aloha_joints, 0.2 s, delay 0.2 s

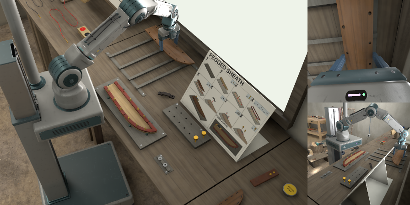R joints -11 58 23 73 -25 53 -63, 638 258 870, 1 0 -100, 98 20 1, 84. Torso joints 553. Base. Camera 13 -1191 2190, 23 62 -75, 93 -35 -1
[-0.190, 1.016, 0.407, 1.278, -0.433, 0.927, -1.095, 0.76, 0.553, 0.000, 0.000, 0.000]

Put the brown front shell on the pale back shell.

[-0.068, 0.815, 0.405, 1.688, -0.441, 0.728, -1.084, 0.67, 0.553, 0.000, 0.000, 0.000]
